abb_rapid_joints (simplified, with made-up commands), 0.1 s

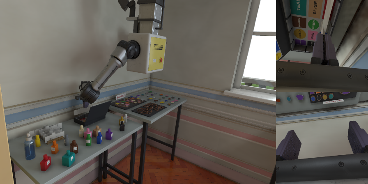R joints 120 74 -84 140 -57 105 -109, 281 -300 1442, 0 0 -100, 0 100 0, 94. L joints 15 40 -42 106 39 -90 -52, 398 257 959, 0 0 -100, 100 -6 0, 2. Torso joints 585. Base. Camera -643 1210 1476, 48 -84 -26, -85 -52 7
T_ROB_R: MoveAbsJ [120.3,73.6,-84.2,139.8,-57.0,105.0,-108.8], v10, fine, tool0;
T_ROB_R: g_MoveTo 94.0;
T_ROB_L: MoveAbsJ [15.4,39.7,-41.9,105.6,39.3,-89.8,-51.9], v10, fine, tool0;
T_ROB_L: g_MoveTo 1.9;
Set_torso [584.8];
Set_base [0.0,0.0,0.0];

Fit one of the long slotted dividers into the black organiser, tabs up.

T_ROB_L: MoveAbsJ [15.1,35.9,-44.4,102.4,35.8,-88.0,-50.6], v300, fine, tool0;
T_ROB_L: g_MoveTo 0.0;
Set_base [-0.1,0.0,0.0];
